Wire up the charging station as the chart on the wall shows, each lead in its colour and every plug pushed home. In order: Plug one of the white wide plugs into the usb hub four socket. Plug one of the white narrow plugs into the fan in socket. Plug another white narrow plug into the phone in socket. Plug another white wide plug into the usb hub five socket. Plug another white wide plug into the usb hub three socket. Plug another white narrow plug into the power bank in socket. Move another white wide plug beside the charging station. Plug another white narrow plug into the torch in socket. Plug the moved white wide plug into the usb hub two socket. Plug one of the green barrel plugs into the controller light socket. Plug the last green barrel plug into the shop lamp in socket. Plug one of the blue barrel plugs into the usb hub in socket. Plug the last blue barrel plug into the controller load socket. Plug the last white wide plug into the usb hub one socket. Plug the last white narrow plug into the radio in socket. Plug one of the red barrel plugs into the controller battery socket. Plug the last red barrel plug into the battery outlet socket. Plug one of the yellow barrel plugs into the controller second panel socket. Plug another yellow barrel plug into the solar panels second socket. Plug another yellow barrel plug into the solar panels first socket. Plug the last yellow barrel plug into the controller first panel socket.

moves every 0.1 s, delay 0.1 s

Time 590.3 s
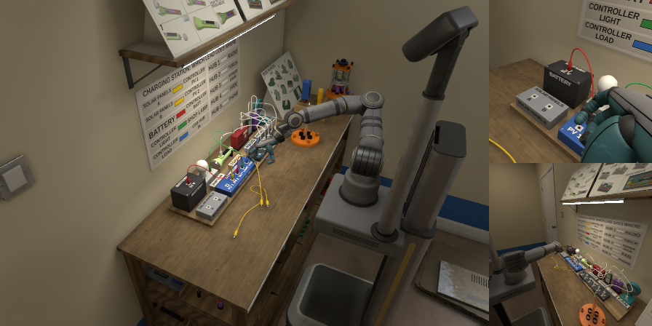C536 R516698525489580442402500518033t513508592i513571592m505536562e624648557

R506529507481491502500
R506533506482491502500
R505541505484491501500e496561503
R504549504486493501500e494556499
R502551503491495500500e494545497
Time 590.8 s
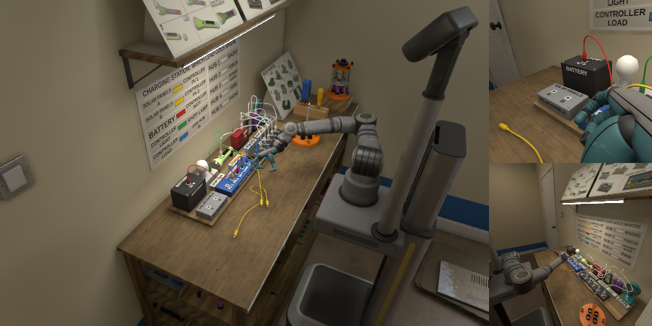C536 R519711527496562422400500505033t513508592i513571592m505536562e625675562

R501547501e495533496
R500538500
R500529500
R500517500
hold
